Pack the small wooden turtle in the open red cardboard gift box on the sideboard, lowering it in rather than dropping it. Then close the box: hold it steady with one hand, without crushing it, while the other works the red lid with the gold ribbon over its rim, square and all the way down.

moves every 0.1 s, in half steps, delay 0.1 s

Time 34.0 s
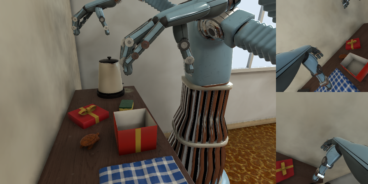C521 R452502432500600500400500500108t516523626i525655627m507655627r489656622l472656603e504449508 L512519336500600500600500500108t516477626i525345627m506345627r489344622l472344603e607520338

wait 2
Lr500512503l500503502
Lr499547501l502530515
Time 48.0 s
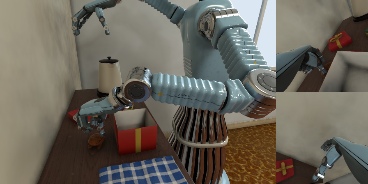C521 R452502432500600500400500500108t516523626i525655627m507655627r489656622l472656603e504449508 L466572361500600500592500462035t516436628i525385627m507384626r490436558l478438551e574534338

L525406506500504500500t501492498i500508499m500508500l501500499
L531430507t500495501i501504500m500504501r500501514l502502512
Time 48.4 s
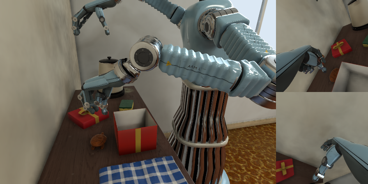C521 R452502433500600500400500500108t516523626i525655627m507655627r489656622l472656603e504449508 L471558362499600499592500460020t517428627i525392627m507391627r491438566l479440558e576527335

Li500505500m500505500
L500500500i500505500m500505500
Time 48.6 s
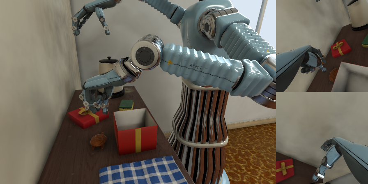C521 R452502432500600500400500500108t516523626i525655627m507655627r489656622l472656603e504449508 L471558362500600500592500460015t516426627i525396628m507394627r490437571l479440563e577527334

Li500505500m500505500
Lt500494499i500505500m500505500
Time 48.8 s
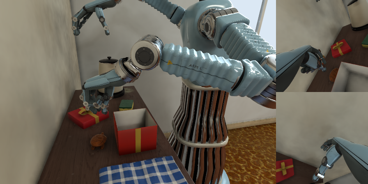C521 R452502432500600500400500500108t516523626i525655627m507655627r489656622l472656603e504449508 L471558362500600500592500460011t516425627i526399627m507397627r490437572l479440563e577527334

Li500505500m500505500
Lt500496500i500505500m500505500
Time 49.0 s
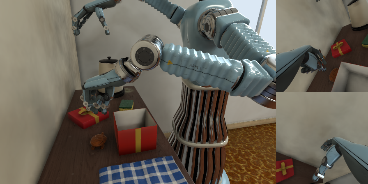C521 R452502432500600500400500500108t516523626i525655627m507655627r489656622l472656603e504449508 L471558362500600500592500460005t516422626i526402627m507400627r490437572l479440563e577527334

Lt500504500i500504500m500505500
L500500502t500506500i500489500m500491500
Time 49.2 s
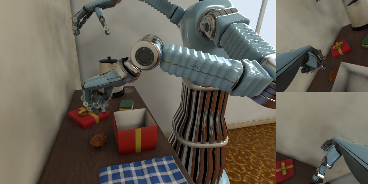C521 R452502432500600500400500500108t516523626i525655627m507655627r489656622l472656603e504449508 L471558362500600500592500460000t516421626i526405627m507403627r490437572l479440563e577527334

L498506502500496500500t500513502i500477500m500477500
L494512501500492500500t500528501i500468500m500469500
